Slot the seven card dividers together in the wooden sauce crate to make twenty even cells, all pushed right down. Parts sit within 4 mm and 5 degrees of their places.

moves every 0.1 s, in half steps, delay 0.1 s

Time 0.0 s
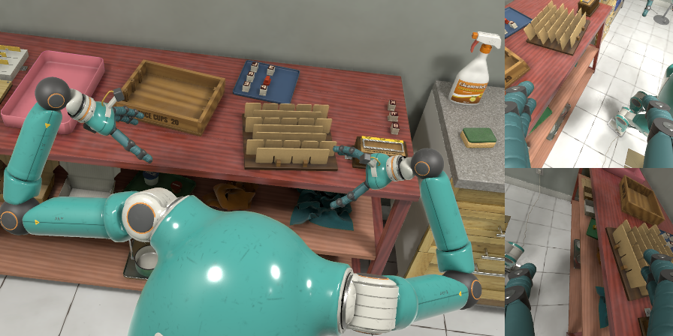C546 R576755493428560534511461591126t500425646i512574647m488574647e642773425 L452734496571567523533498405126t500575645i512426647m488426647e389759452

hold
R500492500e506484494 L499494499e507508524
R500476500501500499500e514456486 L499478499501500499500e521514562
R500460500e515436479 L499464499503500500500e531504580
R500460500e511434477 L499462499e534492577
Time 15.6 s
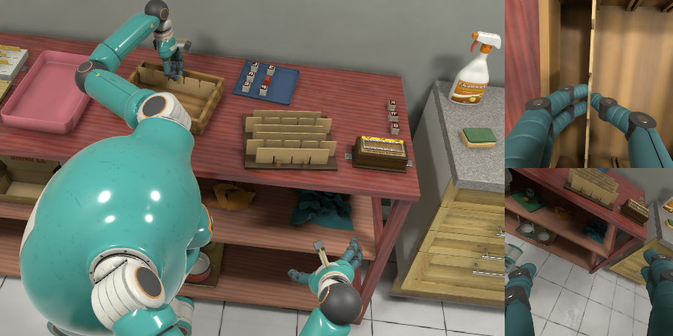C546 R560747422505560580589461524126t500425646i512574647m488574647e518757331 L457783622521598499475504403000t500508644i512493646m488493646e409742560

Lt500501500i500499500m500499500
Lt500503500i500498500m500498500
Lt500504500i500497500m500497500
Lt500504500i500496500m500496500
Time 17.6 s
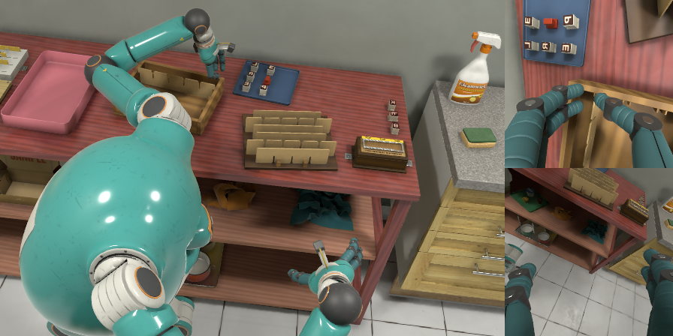C546 R560747422505560580589461524126t500425646i512574647m488574647e518757331 L500766607525591534489538408012t500515646i512486646m488486646e417739568

L601500453500490500500
L600500452492490500500
L597500449486490500500
L594498449475490500500
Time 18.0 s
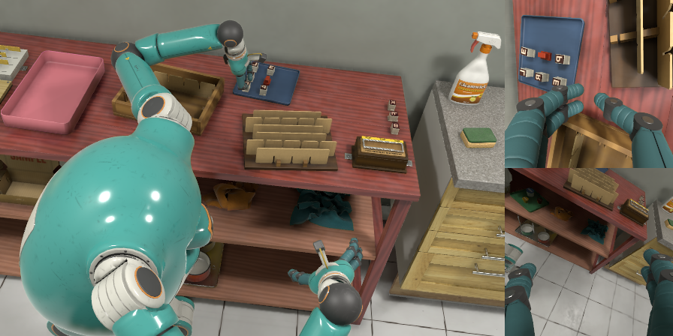C546 R560747422505560580589461524126t500425646i512574647m488574647e518757331 L520766597522592531495533406012t500515646i512486646m488486646e436734579

L591498449466490500500
L590498448465490499500
L584500448466492498500
L573506451473492499500
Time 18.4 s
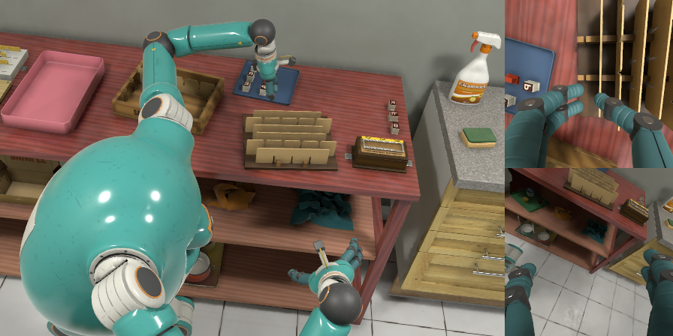C546 R560747422505560580589461524126t500425646i512574647m488574647e518757331 L541766584520598506503506400012t500515646i512486646m488486646e456729585

L560510458482494499500
L539512471491496497500
L521514484
hold
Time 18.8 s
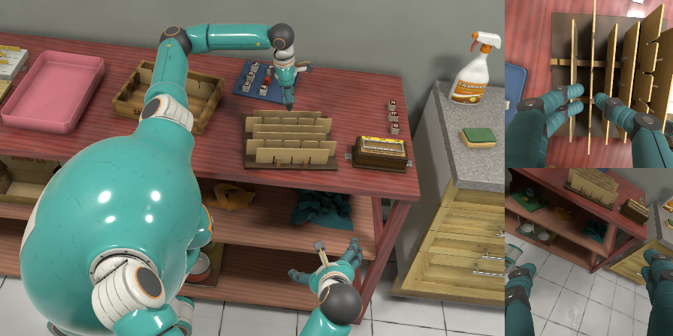C546 R560747422505560580589461524126t500425646i512574647m488574647e518757331 L549768578521598501506500400012t500515646i512486646m488486646e464726585

L501502499500500500500
hold
hold
L500514500
L503528500
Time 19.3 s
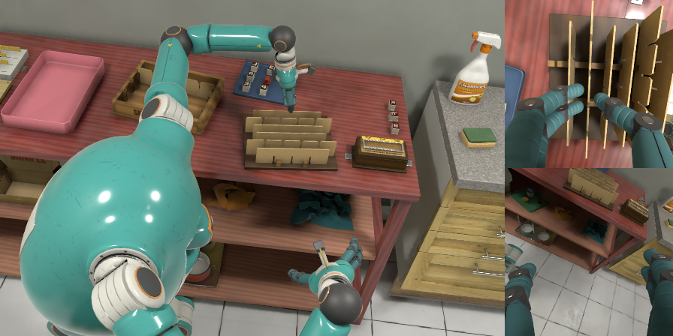C546 R560747422505560580589461524126t500425646i512574647m488574647e518757331 L549771578521598501506500400012t500515646i512486646m488486646e464726585

L503542500
L501550499
L500546500
L500534500t500495500i500504500m500503500
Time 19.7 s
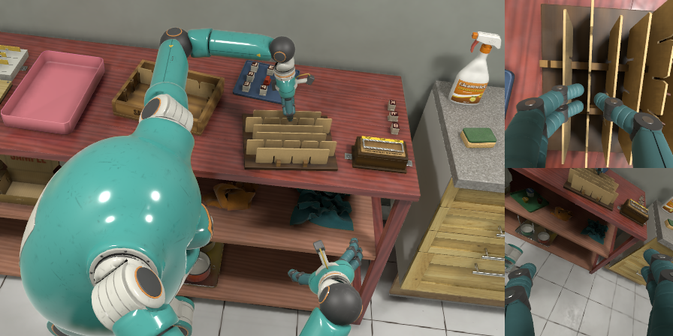C546 R560747422505560580589461524126t500425646i512574647m488574647e518757331 L549779578521598501506500400012t500515646i512486646m488486646e464727585

L500518500m500504500
L500508500t500494500i500505500
Lt500494500i500505500m500504501
Lt500495500i500505500m500504500
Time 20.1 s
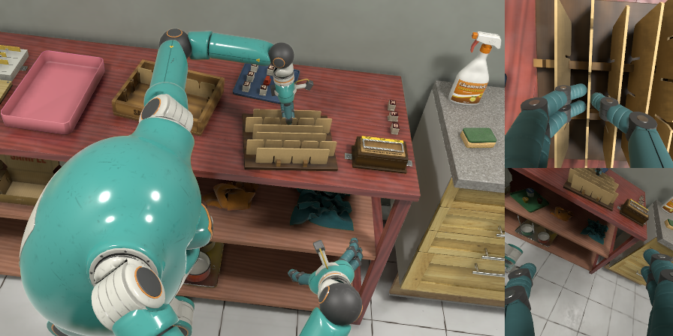C546 R560747422505560580589461524126t500425646i512574647m488574647e518757331 L549782578521598501506500400002t500509646i512490647m488490646e463728585

Lt500499500i500501500m500505500
Lt500497498i500502499m500502499
L500498500t500492496i500505498m500504498
L500490500t500488495i500508497m500507497
